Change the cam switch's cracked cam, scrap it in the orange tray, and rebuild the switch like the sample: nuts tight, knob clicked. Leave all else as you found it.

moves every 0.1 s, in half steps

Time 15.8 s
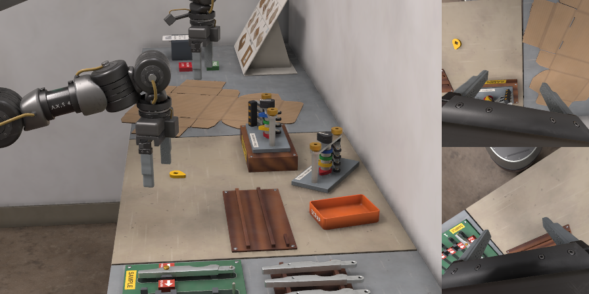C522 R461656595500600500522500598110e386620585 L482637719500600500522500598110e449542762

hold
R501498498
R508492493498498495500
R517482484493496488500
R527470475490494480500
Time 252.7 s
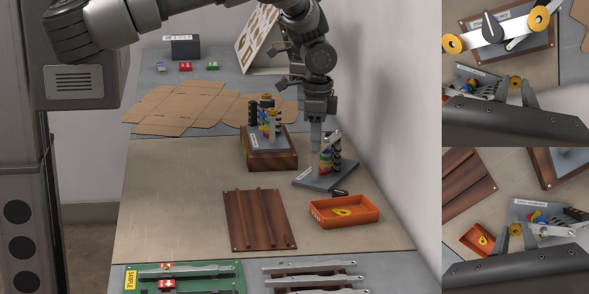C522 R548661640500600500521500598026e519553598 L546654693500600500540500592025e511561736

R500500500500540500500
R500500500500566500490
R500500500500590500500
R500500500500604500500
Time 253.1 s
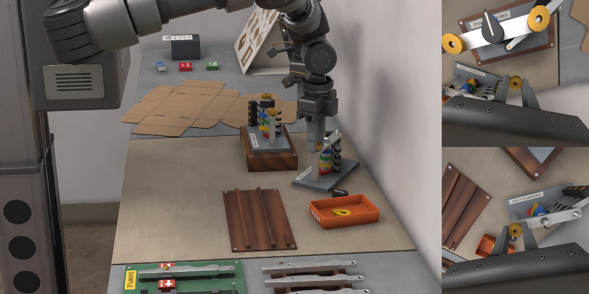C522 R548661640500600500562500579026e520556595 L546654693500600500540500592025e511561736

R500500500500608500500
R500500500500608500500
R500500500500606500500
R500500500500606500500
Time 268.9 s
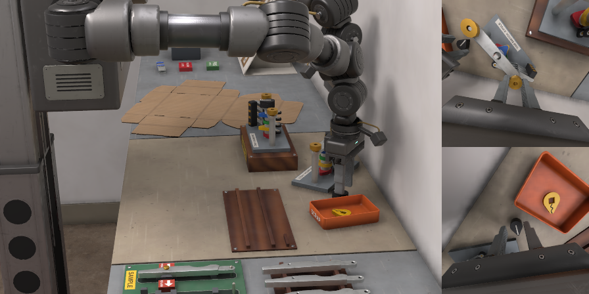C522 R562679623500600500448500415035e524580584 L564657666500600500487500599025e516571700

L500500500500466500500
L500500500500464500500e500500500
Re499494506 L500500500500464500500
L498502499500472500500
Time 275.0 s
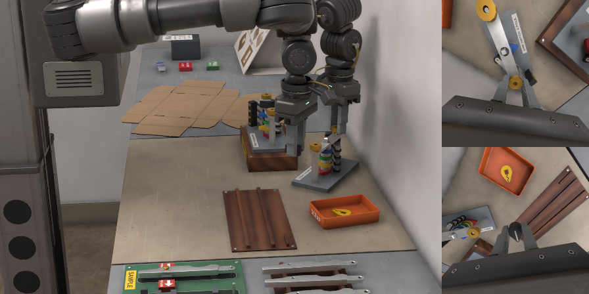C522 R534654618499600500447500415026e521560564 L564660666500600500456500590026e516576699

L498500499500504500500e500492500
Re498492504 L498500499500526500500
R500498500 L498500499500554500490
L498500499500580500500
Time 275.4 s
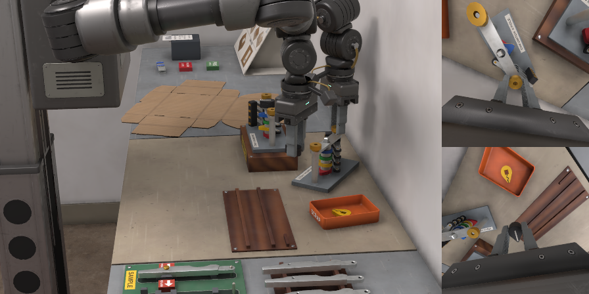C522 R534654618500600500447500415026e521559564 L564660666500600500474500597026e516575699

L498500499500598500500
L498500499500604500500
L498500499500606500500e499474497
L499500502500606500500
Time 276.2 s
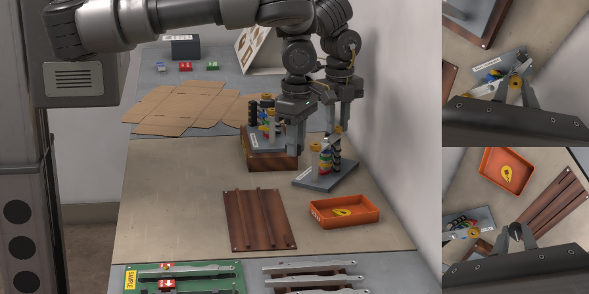C522 R534654618499600500447500415026e521559564 L564660665500600500596500529026e516566698

L499500502500606500500e500502500
L499500502500606500500e500504500
L499500502500604500500e500504500
L499500502500588500500
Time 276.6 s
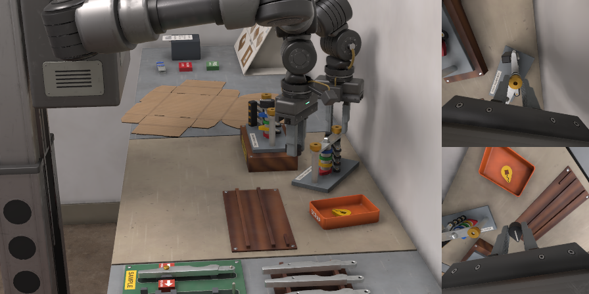C522 R534654618499600500447500415026e521559564 L564660665500600500589500454026e516566698

L499500502500568500500e499500497
L499500502500540500500
hold
hold
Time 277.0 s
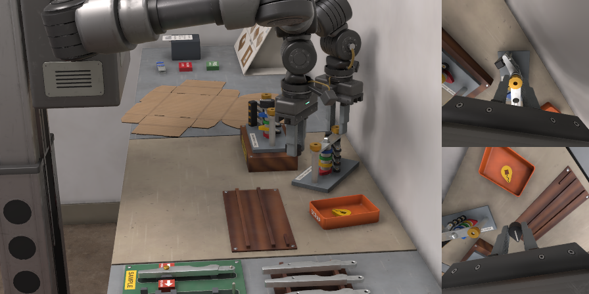C522 R534654618499600500447500415026e521559564 L564660665500600500569500428026e516566699

L499500502500500500510
L499500502500500500507
hold
hold
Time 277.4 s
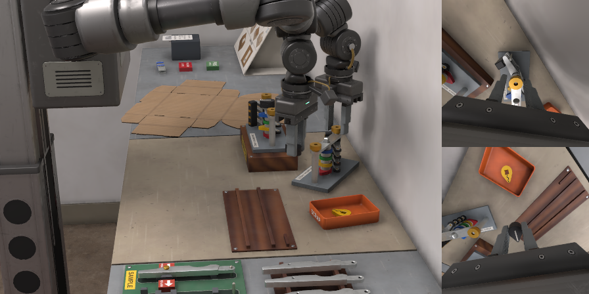C522 R534654618500600500447500415026e521559564 L564660666500600500569500428033e516566699

L501500498500494500500
L501500498500472500500
L501500498500448500500
L500498500500422500500
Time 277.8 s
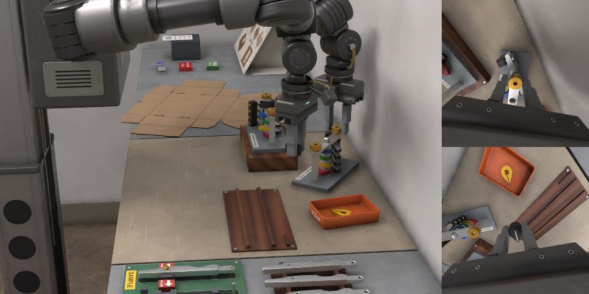C522 R534654618500600500447500415026e521559564 L564660665500600500582500443033e516567699

L499500502500404500500
L500500500500394500500
L498500499500394500500
L500498500500394500500e502506501
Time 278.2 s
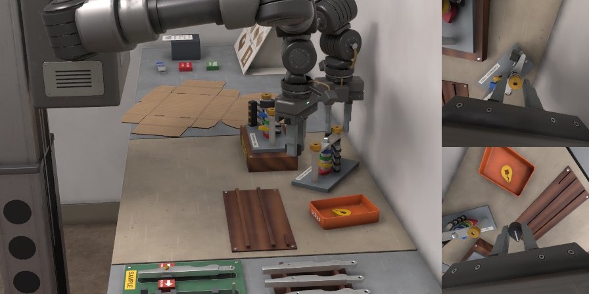C522 R534654618499600500447500415026e521559564 L564660665500600500599500514033e516572700

L499500502500394500500e498496499
L500498500500394500500e501498498
L498500499500396500500e496504498
L500500500500394500500e498504499
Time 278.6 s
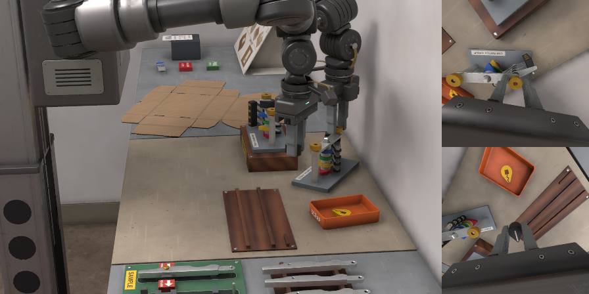C522 R534654618500600500447500415026e521559564 L564660666500600500561500580033e516573700

L500500500500394500500e502498501
L500498500500392500500
L500498500500396500500
L500500500500412500500
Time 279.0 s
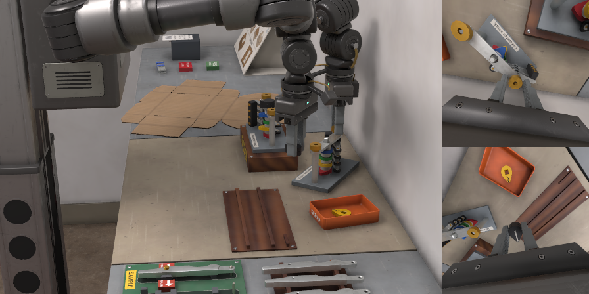C522 R534654618500600500447500415026e521559564 L564660665500600500487500599033e516574699

L500502500500432500500
L500502500500462500500
L498500499500486500500e500494504
hold
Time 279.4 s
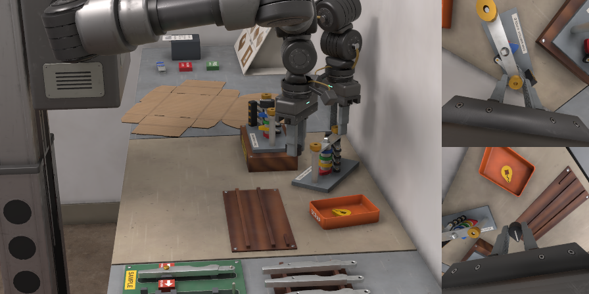C522 R534654618500600500447500415026e521560564 L564660665500600500456500590033e516576699

L499498502
hold
L499500502500502500487
hold
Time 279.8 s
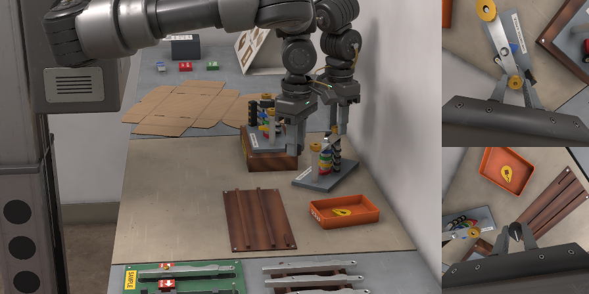C522 R534654618499600500447500415026e521560564 L564660666500600500456500590033e516575700

L500500500
hold
hold
hold
L500500500500504500500
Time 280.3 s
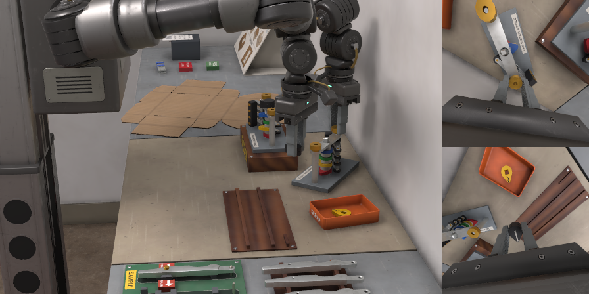C522 R534654618500600500447500415026e521560564 L564660666500600500457500590026e516575700

L500500500500526500490
L500500500500552500500
L500500500500578500500
L500500500500596500500
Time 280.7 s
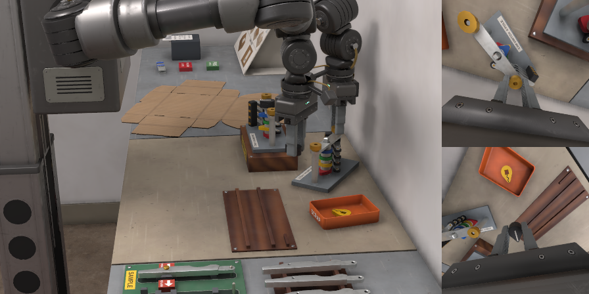C522 R534654618500600500447500415026e521560564 L564660666500600500491500600026e516574700

L500500500500604500500
L500500500500608500500e497472496
L500500500500606500500
L500500500500606500500
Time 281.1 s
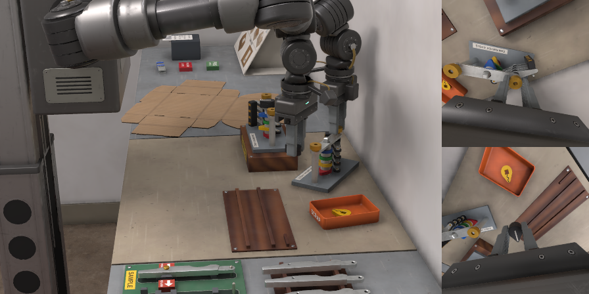C522 R534654618500600500447500415026e521560564 L564660666500600500563500578026e516569699

L500500500500606500500
L500500500500606500500e499494497
L500500500500606500500e501502498
L500500500500606500500
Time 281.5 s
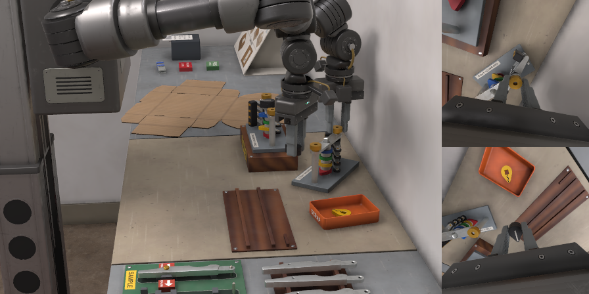C522 R534654618499600500447500415026e521560564 L564660665500600500599500511026e515567699

L500500500500606500500e499500497
L500500500500602500500e500506500
L500500500500588500500e500504500
L500500500500570500500
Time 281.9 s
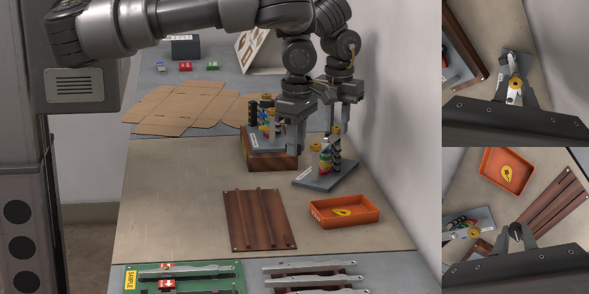C522 R534654618500600500447500415026e521560564 L564660665500600500581500441026e515566699

L500500500500540500500
hold
hold
hold
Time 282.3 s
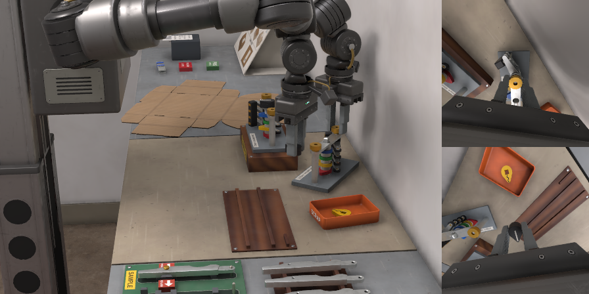C522 R534654618500600500447500415026e521560564 L564660665500600500569500428026e515566698

L500500500500500500510
L500500500500500500507
hold
hold
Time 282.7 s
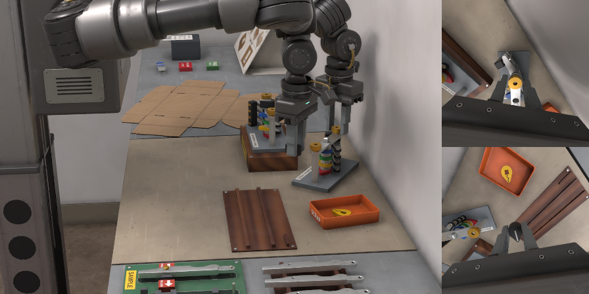C522 R534654618499600500447500415026e521560564 L564660665500600500569500428033e515566698

L499500502500486500500
L499500502500460500500
L500500500500432500500
L500498500500410500500
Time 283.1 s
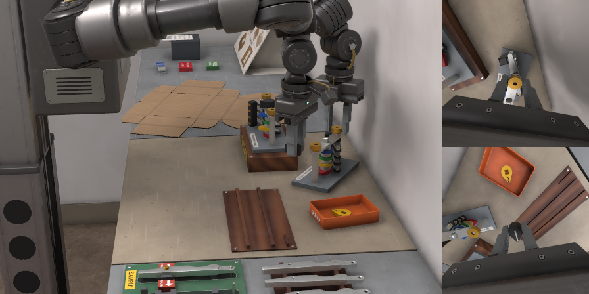C522 R534654618500600500447500415026e521560564 L564660666500600500590500457033e515568699

L498500499500398500500
L500500500500396500500
L500500500500394500500e501518498
L500498500500394500500e501506498
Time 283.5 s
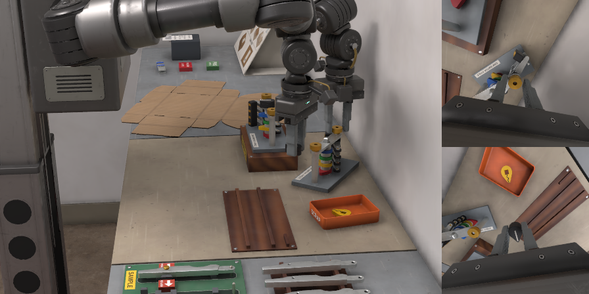C522 R534654618499600500447500415026e521560564 L564660666500600500595500533033e516573700

L498500499500394500500e499502497
L498502499499394502500e499504497
L500500500500394500500e498498499
L499500502500394500500e500500500
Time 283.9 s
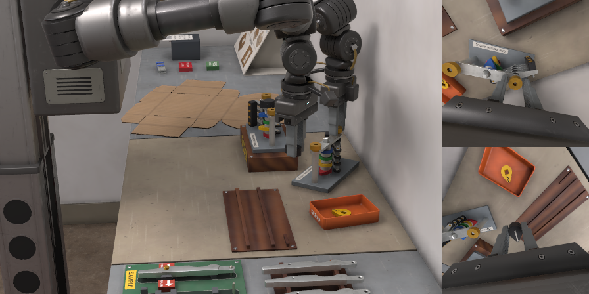C522 R534655618500600500447500415026e521560564 L564661666500600500544499590033e516573700

L500496500500394500500e500500500
L500498500500394500500
L498502499500402500500
L502498501500418500500
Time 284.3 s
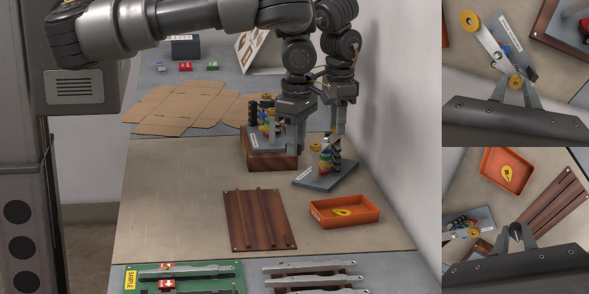C522 R534654618500600500447500415026e521560564 L564660665500600500472500596033e516575700

L499502502500446500500
L498500499500476500500
hold
hold
L500500500
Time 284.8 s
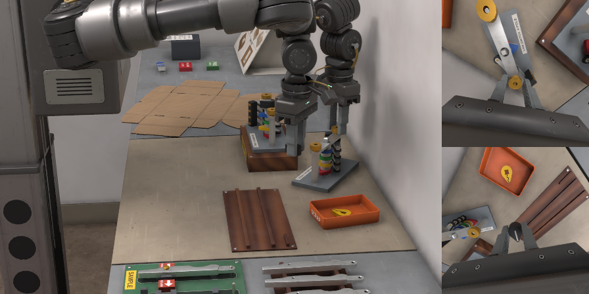C522 R534654618500600500447500415026e521560564 L564660665500600500456500590033e516577700

L500500500500502500488
hold
hold
hold
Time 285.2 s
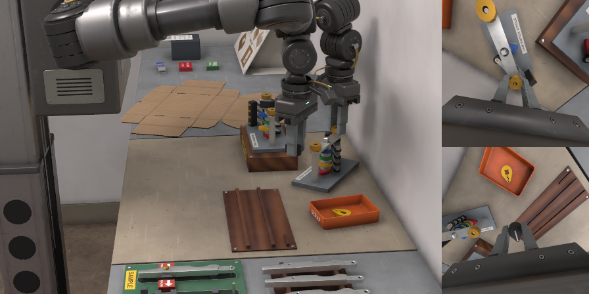C522 R534654618499600500447500415026e521560564 L564660666500600500456500590026e516577700

L500500500500514500500
L500500500500538500500
L500500500500566500490
L500500500500590500500
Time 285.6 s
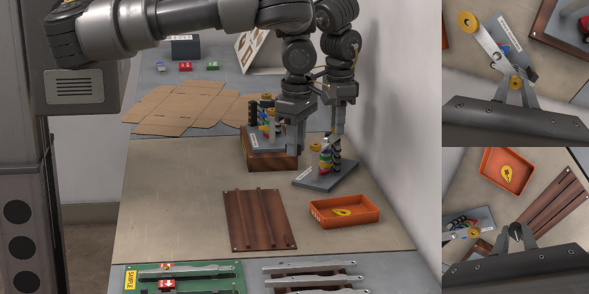C522 R534654618500600500447500415026e521560564 L564660666500600500490500600026e516576700

L500500500500602500500
L500500500500606500500e497474501
L500500500500606500500
L500500500500606500500
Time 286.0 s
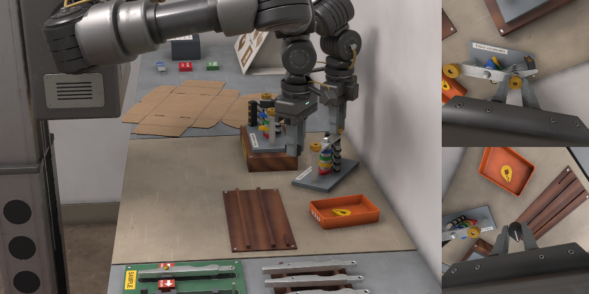C522 R534654618500600500447500415026e520561563 L564660666500600500563500578026e516571699

L500500500500606500500
L500500500500606500500
L500500500500606500500e500488496
L500500500500606500500
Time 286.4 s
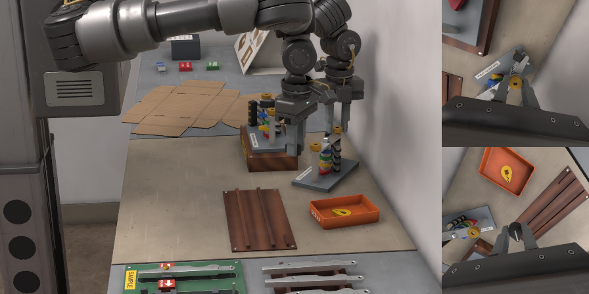C522 R534654618499600500447500415026e521560564 L564660666500600500599500511026e515567699

L500500500500606500500e501498498
L500500500500606500500e500504500
L500500500500598500500
L500500500500580500500e501500498
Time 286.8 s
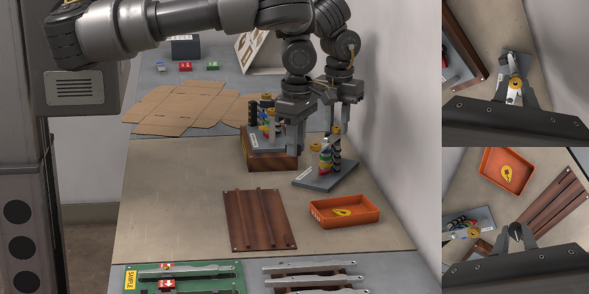C522 R534654618500600500447500415026e521561564 L564660666500600500581500441026e515566699

L500500500500554500500
L500500500500524500500
hold
hold
L500500500500500500510
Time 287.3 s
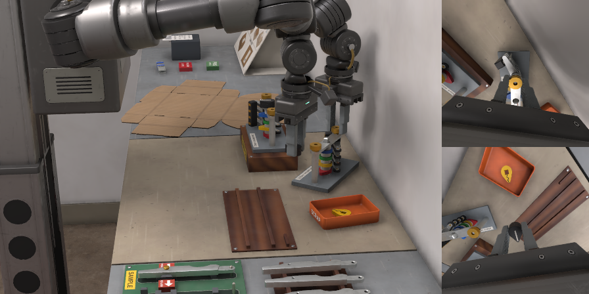C522 R534654618499600500447500415026e521560564 L564660666500600500570500428026e515566699

L500500500500500500507
hold
hold
L498498499500496500500
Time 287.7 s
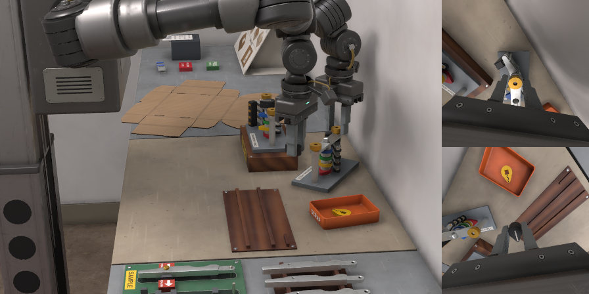C522 R534654618499600500447500415026e521560564 L564661666500600500570500428033e515566699

L498498499500474500500
L500500500500448500500
L501500503500422500500
L499500502500404500500
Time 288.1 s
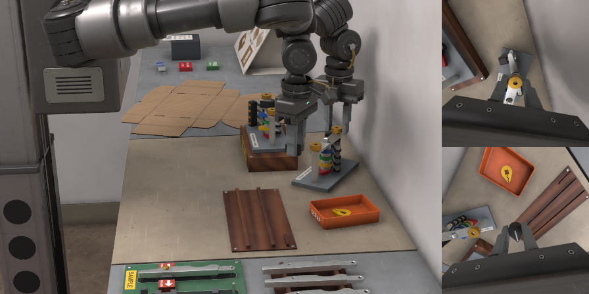C522 R534654618500600500447500415026e521560564 L564660665500600500590500456033e516569699

L499500502500394500500
L498500499499392502500
L500498500499394502500e501512498
L500500500500396500500e499500497
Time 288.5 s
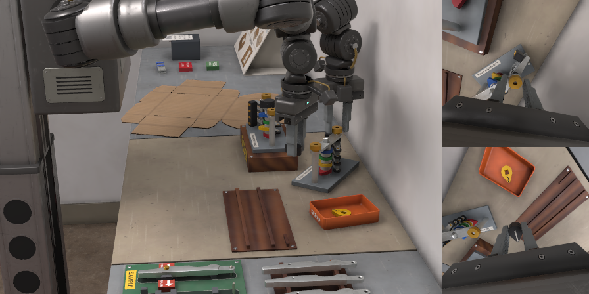C522 R534654618499600500447500415026e521560564 L564660666500600500594500533033e516573700

L500500500500394500500e499496497
Re498504499 L498500499500394500500e498500499
L498500499500394500500e498502499
L497502501500396500500e499502502
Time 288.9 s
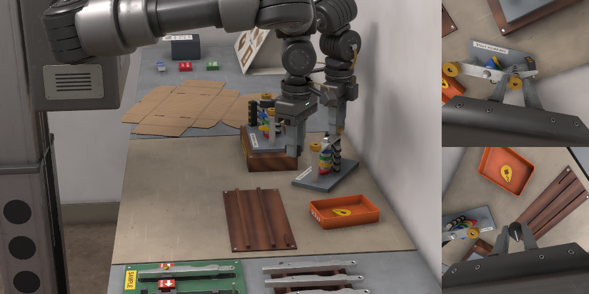C522 R534655618499600500447500415026e521560564 L563661665500600500544500590033e516573700

Re496498500 L502496501500394500500
L500502500500396500500e499514502
L498502499500410500500
L502494501500432500500
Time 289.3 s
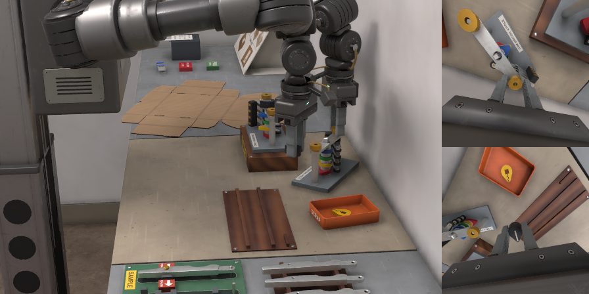C522 R534654618500600500447500415026e521561563 L564660665500600500472500596033e516575700

L500498500500462500500
L498502499500486500500
hold
hold
L499500502500500500487
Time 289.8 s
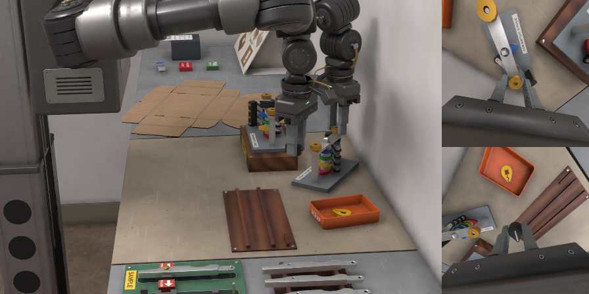C522 R534654618499600500447500415026e521561563 L564660665500600500456500590033e516576700

hold
hold
hold
L500500500500506500500
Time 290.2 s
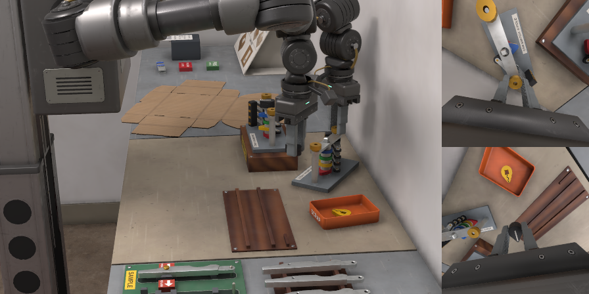C522 R534654618499600500447500415026e521561563 L564660666500600500456500590026e516576700

L500500500500528500500
L500500500500552500500
L500500500500578500490
L500500500500598500500e499476497
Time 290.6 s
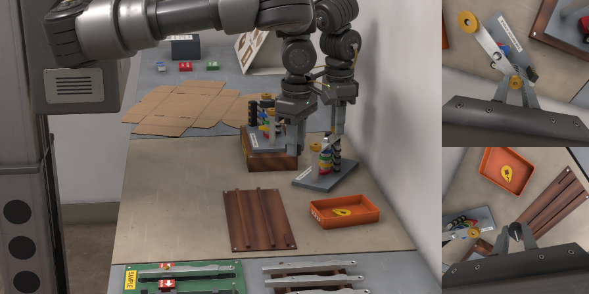C522 R534654618500600500447500415026e521561563 L564660666500600500490500600026e516575700

L500500500500606500500
L500500500500606500500
L500500500500606500500
L500500500500606500500
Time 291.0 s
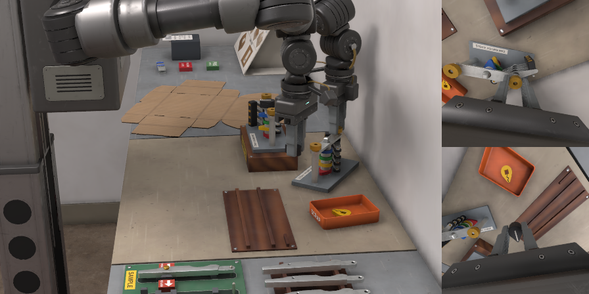C522 R534654618500600500447500415026e521560564 L564660666500600500563500578026e516570699

L500500500500606500500
L500500500500606500500
L500500500500606500500e497494496
L500500500500606500500e498502499
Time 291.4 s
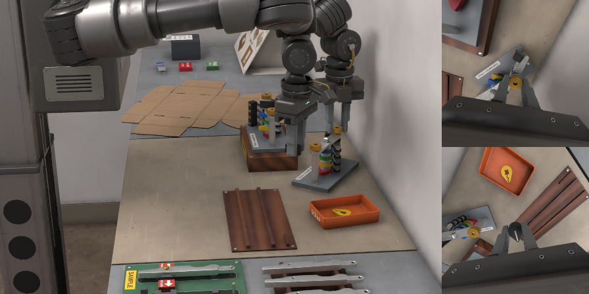C522 R534654618500600500447500415026e521561563 L564660666500600500599500510026e515567699

L500500500500606500500e500502500
L500500500500604500500e500500500
L500500500500588500500
L500500500500568500500e500500500
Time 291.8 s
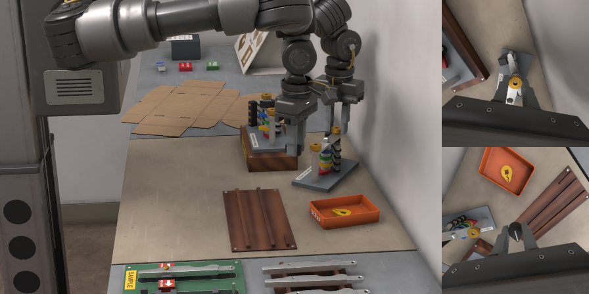C522 R534654618500600500447500415026e521561563 L564660666500600500581500441026e515566698

L500500500500538500500
L500500500500514500500
hold
hold
L500500500500500500510
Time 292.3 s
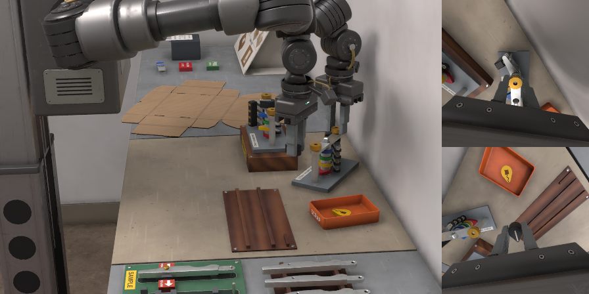C522 R534654618500600500447500415026e521561563 L564660666500600500569500428026e515567698

L500500500500500500507
hold
hold
L498500499500494500500
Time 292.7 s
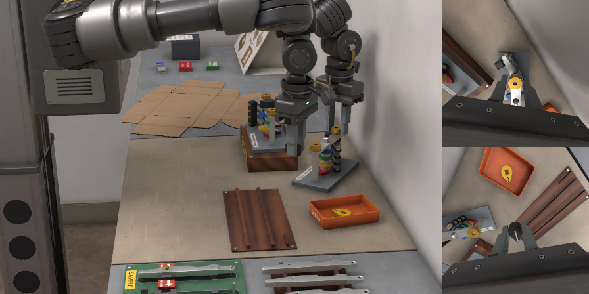C522 R534654618499600500447500415026e521561563 L564661666500600500569500428033e515567698

L498498499500474500500
L500498500500448500500
L502500501500422500500
L499502502500402500500
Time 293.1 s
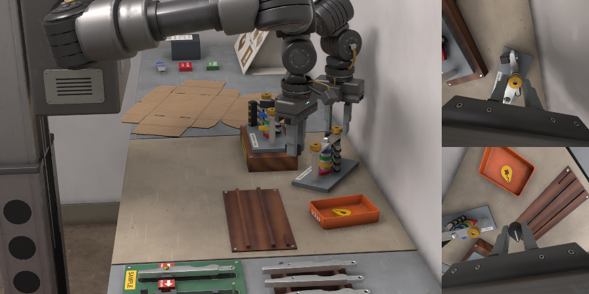C522 R534654618500600500447500415026e521561563 L564660665500600500594500465033e516569699

L499500502500396500500
L499498502500394500500
L500500500500394500500e501508498
L498500499500394500500e500498496
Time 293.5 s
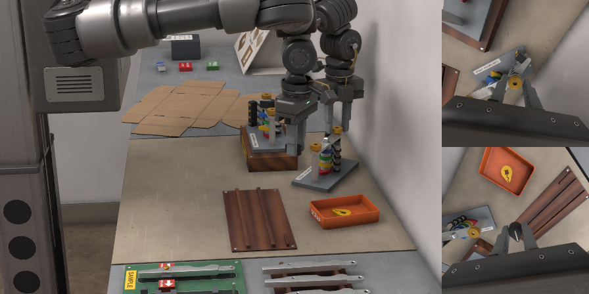C522 R534654618499600500447500415026e521561563 L564660666500600500591500541033e516573700

Re497496501 L499500497500394500500e499496497
L498502499500394500500e498502499
L499500502500394500500e498502499
Re496496500 L502496501500394500500e500496500
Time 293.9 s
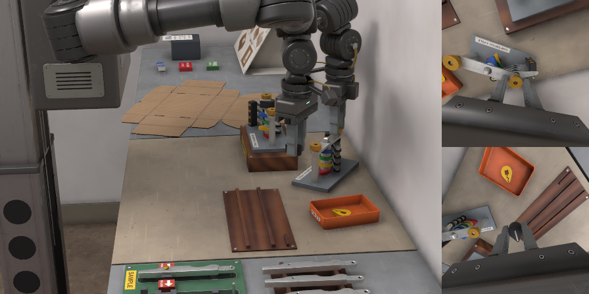C522 R534654618499600500447500415026e521560564 L564660665500600500535500594033e516573700

L499502502500394500500
L498502499500396500500
L502496501500410500500
L500500500500432500500
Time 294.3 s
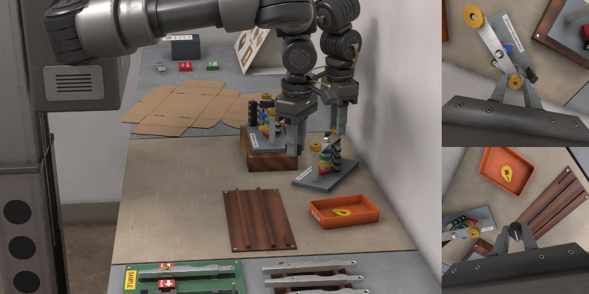C522 R534654618499600500447500415026e521560564 L564660666500600500466500594033e516576700

L498500499500462500500
hold
L500500500500498500500
hold
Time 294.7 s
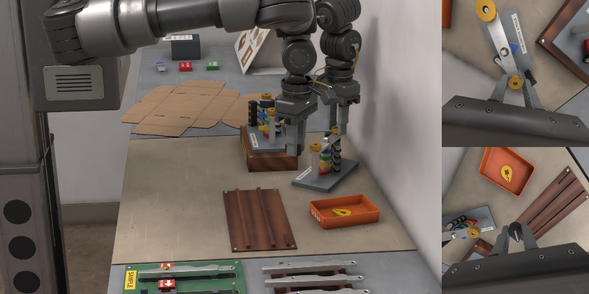C522 R534654618500600500447500415026e521560564 L564660666500600500456500590033e516577700

hold
L500498500500502500487
hold
hold
hold
